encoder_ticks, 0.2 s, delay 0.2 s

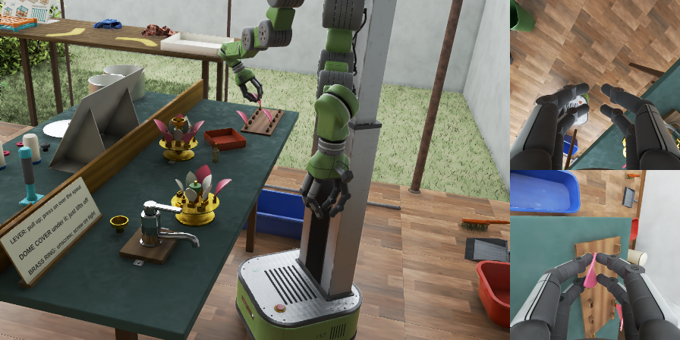R joints 87 20 40 15 110 121 -91, -14 -615 68, -49 34 -80, -65 46 60, 2, tips 18 -9 147, 18 9 148, -18 9 148, -18 -8 147. L joints 60 2 70 34 130 134 -112, 321 614 209, 0 0 -100, 100 -3 0, 17, tips 18 16 146, 18 -16 146, -18 -16 147, -18 16 146. Torso joints 813. Base. Camera 881 1496 796, -36 -83 -43, -93 37 6
3036,2275,2498,2217,3301,3428,1010,2,18,-9,147,18,9,148,-18,9,148,-18,-8,147,2731,2072,2839,2437,3528,3574,779,17,18,16,146,18,-16,146,-18,-16,147,-18,16,146,813,0,0,2048

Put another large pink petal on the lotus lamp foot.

3033,2217,2646,2188,3242,3516,928,0,18,12,136,18,-22,129,-18,-20,129,-18,19,130,2731,2072,2839,2437,3528,3574,779,16,18,15,146,18,-17,146,-18,-16,147,-18,16,146,813,0,0,2048
